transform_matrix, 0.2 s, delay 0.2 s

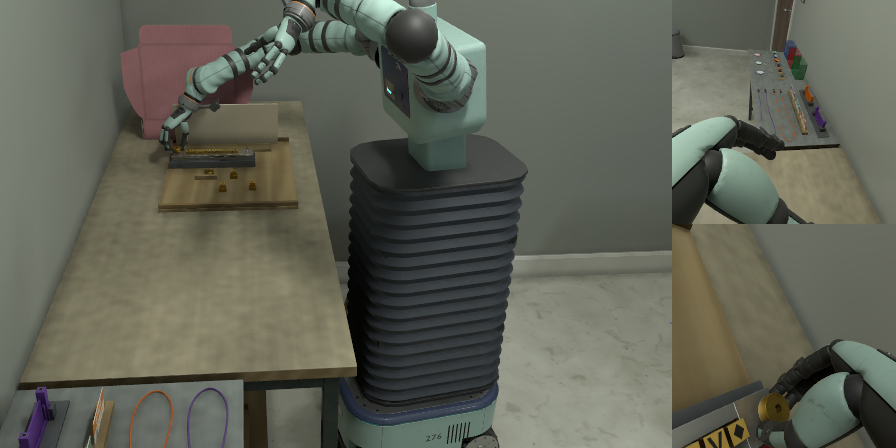R 606 -366 60, -1 -1 -100, 95 32 -1, 18, tips 12 23 104, 18 55 105, 4 53 105. L 484 234 458, 76 -17 -63, -2 -97 24, 81, tips 13 10 103, 18 -89 104, 3 -89 105. Base. Camera 718 1663 860, -25 -85 -46, -96 26 2
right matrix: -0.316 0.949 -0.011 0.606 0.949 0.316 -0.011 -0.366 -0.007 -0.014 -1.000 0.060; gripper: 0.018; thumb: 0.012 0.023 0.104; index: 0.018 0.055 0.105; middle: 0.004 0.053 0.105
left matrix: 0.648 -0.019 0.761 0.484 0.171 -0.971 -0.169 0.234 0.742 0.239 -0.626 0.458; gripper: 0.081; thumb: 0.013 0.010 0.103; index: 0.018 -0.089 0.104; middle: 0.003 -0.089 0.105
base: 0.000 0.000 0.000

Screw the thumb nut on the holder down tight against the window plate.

right matrix: 0.424 0.906 0.002 0.606 0.906 -0.424 0.002 -0.365 0.003 0.001 -1.000 0.060; gripper: 0.003; thumb: 0.015 0.030 0.102; index: 0.018 0.048 0.104; middle: 0.004 0.052 0.104
left matrix: 0.649 -0.019 0.761 0.484 0.171 -0.970 -0.170 0.234 0.741 0.240 -0.627 0.458
